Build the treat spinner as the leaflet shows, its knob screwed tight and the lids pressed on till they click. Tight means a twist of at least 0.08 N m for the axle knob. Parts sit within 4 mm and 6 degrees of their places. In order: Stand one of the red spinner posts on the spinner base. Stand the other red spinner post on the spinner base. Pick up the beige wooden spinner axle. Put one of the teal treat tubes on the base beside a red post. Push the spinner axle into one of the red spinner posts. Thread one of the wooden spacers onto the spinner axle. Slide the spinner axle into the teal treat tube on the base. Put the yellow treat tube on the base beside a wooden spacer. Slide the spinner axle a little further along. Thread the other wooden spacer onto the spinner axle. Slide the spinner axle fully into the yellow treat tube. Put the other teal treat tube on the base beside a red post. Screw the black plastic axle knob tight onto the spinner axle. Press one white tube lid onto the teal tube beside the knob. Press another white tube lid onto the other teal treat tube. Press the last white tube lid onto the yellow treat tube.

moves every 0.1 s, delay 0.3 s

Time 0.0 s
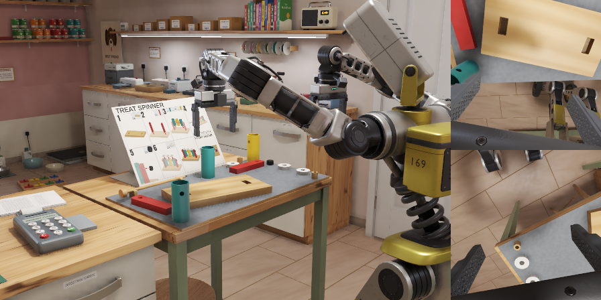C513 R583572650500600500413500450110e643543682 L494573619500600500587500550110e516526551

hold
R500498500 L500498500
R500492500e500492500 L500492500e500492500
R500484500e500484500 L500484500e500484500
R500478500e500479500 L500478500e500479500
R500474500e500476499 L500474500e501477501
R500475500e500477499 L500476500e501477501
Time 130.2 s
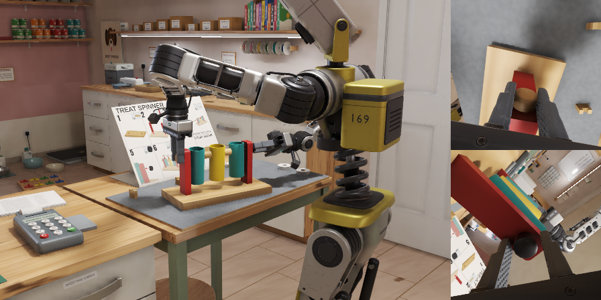C513 R522592653414499449546459421037e626553703 L466595621500600500450500587027e470517552

R501500500548500527500
R500500500548500527500
R500500500548500527500
R500500500547500527500
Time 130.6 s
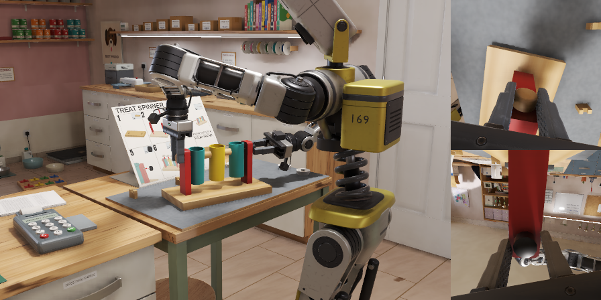C513 R522592653414500450547537420037e627555702 L466595621500600500450500587027e470517552

R500500500547501527500
R500500500544501525500e502503498
R500500500528500516500
R500500500511500506500
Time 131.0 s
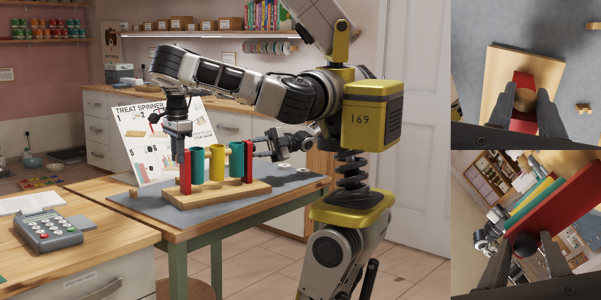C513 R522592653414499450518593468037e629557701 L466595621500600500450500587027e470517552

R500500500
R500500500500500500496
hold
R500500500499500500496
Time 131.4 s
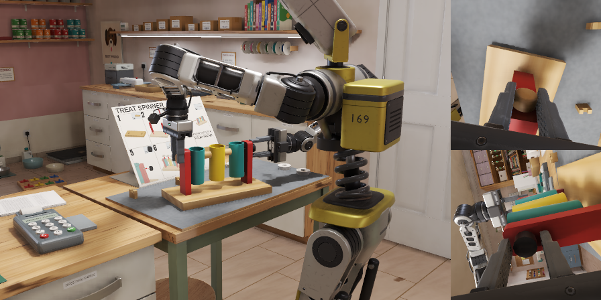C513 R522592653414500450499600501037e629558701 L466595621500600500450500587027e470517552

hold
R500500500500500500496
hold
R500500500500500500496
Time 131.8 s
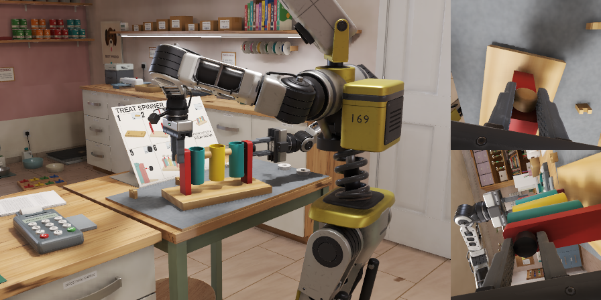C513 R522592653413499450499600501029e629558701 L466595621500600500450500587027e470517552

hold
R500500500497500498500
R500500500481500489500
R500500500463500479500
R500500500454500474500
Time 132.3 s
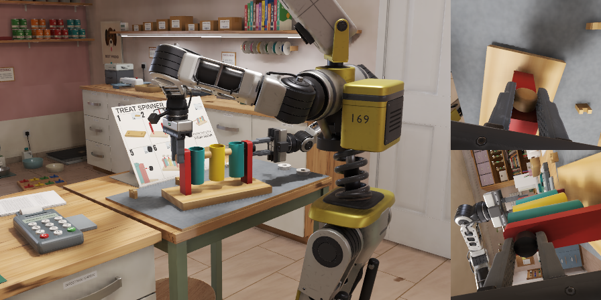C513 R522592653414499450499600500027e629558701 L466595621500600500450500587027e470517552

R500500500452499473500
R500500500452499473500
R500500500452499473500
R500500499452500473500
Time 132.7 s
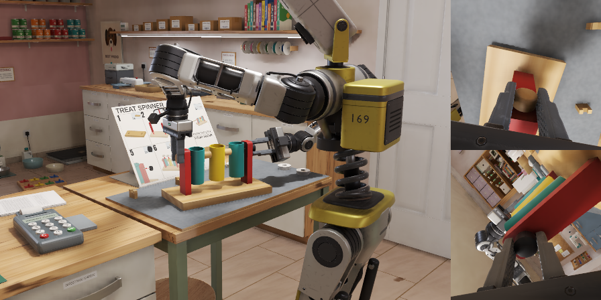C513 R522592653413499450528582450027e629557701 L466595621500600500450500587027e470517552

R500501499453500473500e494493504
R500501499453499473500
R500501500452499473500
R500501500452499473500
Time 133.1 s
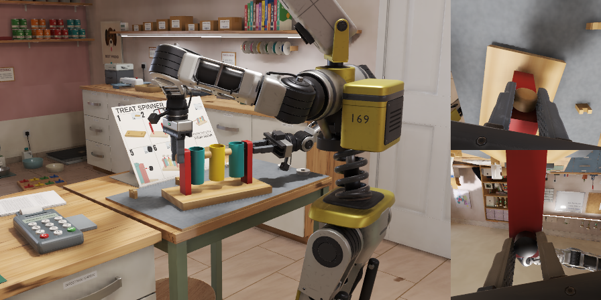C513 R522592653413499450549515414027e627555702 L466595621500600500450500587027e470517552

R500501500452499473500
R500500499452499473500
R500500499452499473500
R500500499452499473500
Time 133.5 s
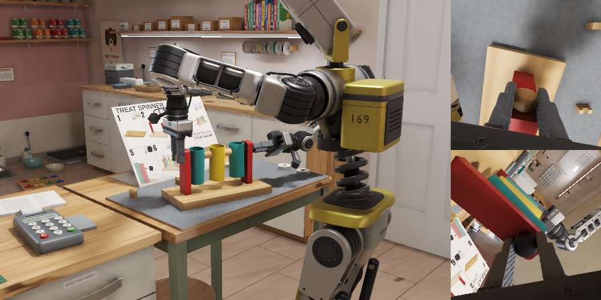C513 R522592653413499450540439432027e625553703 L466595621500600500450500587027e470517552

R500500500452500473500e494494503
R500500500453500473500
R500500500453500474500
R500500500452500474500
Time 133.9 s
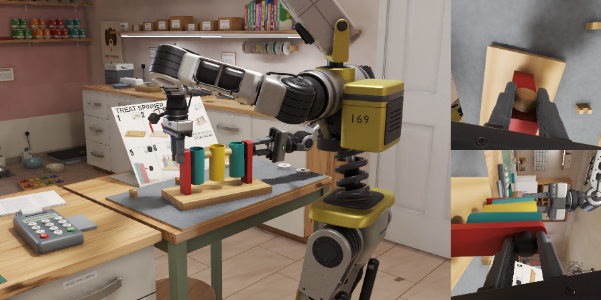C513 R522592653414500450505400492027e624551704 L466595621500600500450500587027e470517552

R500500500451500473500
R500500500451500473500e493495502
R500501500455499474500
R500501500471499484500 L500500501501500501500
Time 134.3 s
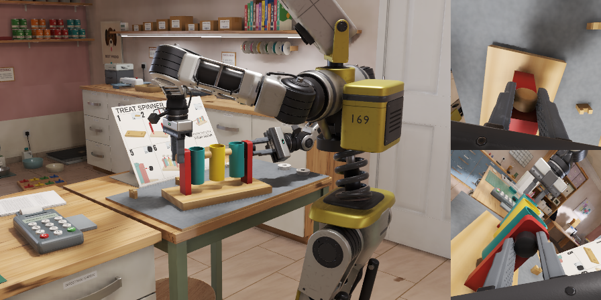C513 R522592653414499450468423556028e622549705 L466595621500600500450500587027e470517552

R500500500489500494500 L500500500
hold
hold
hold
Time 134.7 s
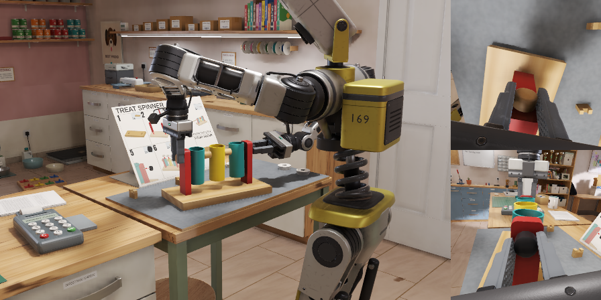C513 R522592653414499449452472583027e619547706 L466595621499600500450500587027e470517552

R500500500500500500519 L500500500500500500519
hold
hold
hold
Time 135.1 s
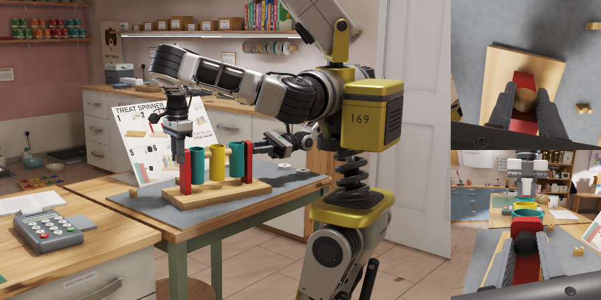C513 R522592653414499449452473583032e619547706 L466595621499600500450499587027e470517552

hold
hold
hold
hold
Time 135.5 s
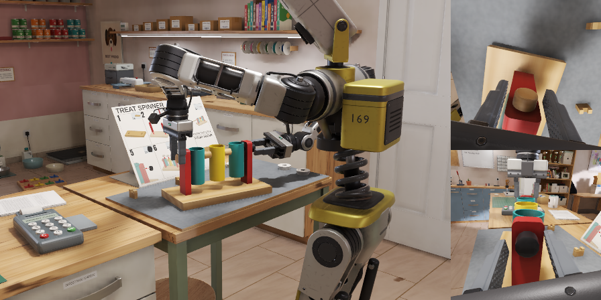C513 R522592653414499449452473583046e619547706 L466595621499600500450500587046e470517552

hold
R512500507501499501500 L500486500500498499500
R523501515505497503500 L499472498501494499500
R520502522514492509500 L494469492503483496500
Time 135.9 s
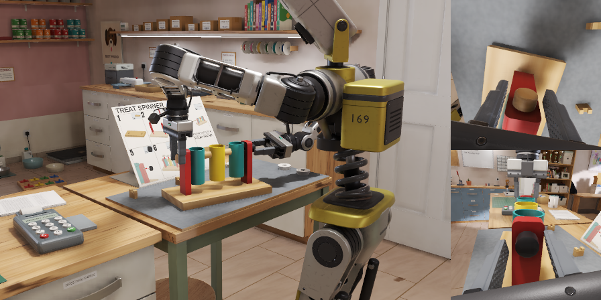C513 R522592653414499449451473583046e619547706 L466595621499600500450499587046e470517552

R509504525524486514524 L488476485503471493500
R499506528529482516500e480491506 L482484480503465491500
R494507529529480516500 L480488478504464490500
R492508529529479515500 L479491475504464489500e501502468
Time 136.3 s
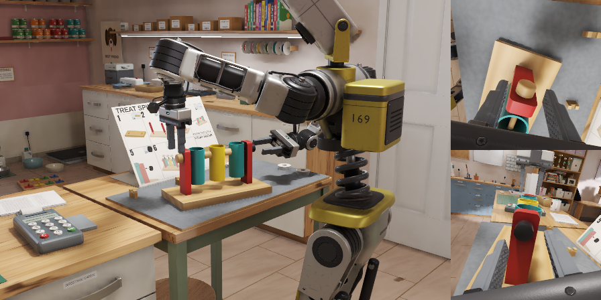C513 R529593660418499443448457574046e625544705 L465584618503600503436500577046e470514548

R491510528530479514500 L478493474503464488500
R490510529530479512500 L478495475503465488500
R490511530530479511500 L478496475503466488500
R490511531530478509500 L478496475503466487500
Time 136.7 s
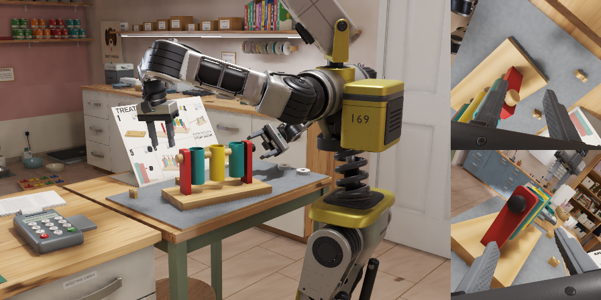C513 R526596672437512423447421531070e615541707 L456579608514598513406509533046e470514535

R489511531530478507500 L478496476503467487500
R488512532531479505500e467492497 L482498481502474489500
R488513533532479504500e470492495 L488499487502482492500
R488513534532479503500e471493494 L495500494501491496500
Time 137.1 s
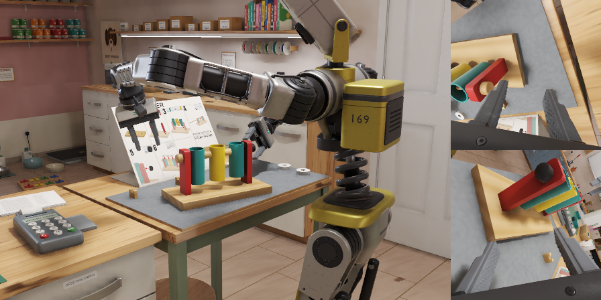C513 R522601686460540417460411477070e600537708 L447577598522594528405527484046e472518522

R488512535533480501500e471492494 L499500498500497499500
R487511537534481499500e474493493
R486511538534482498500e474491491
R486511538535484497500e477493492
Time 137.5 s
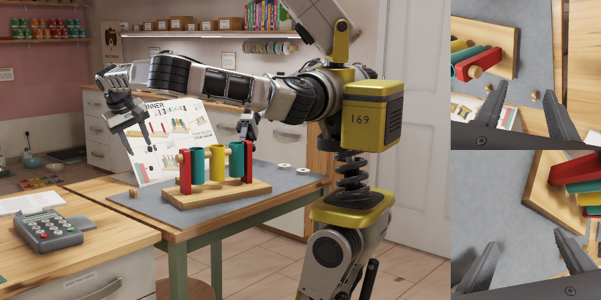C513 R517606700480573435479432430070e587534706 L442577593524591535414537464046e473521516

R486508537534486496500e480492491
R489506529528490496500e486496493
R492504519520494497500e490499496 Le500497501
R496503509511497498500
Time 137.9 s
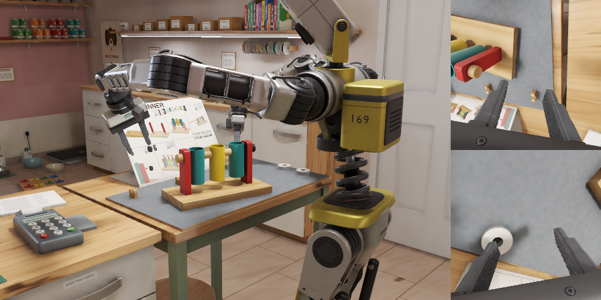C513 R511610716495597475500475403070e576531702 L442577593524591535414536464046e473520516

hold
hold
hold
hold
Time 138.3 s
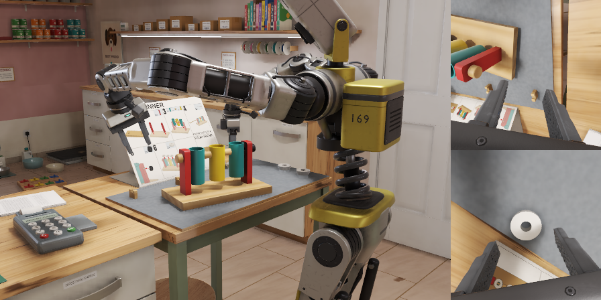C513 R508611723500600500508500400070e571530700 L442577593524591535414536464046e473520517

hold
R501501500
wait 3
R500508500
R500516500
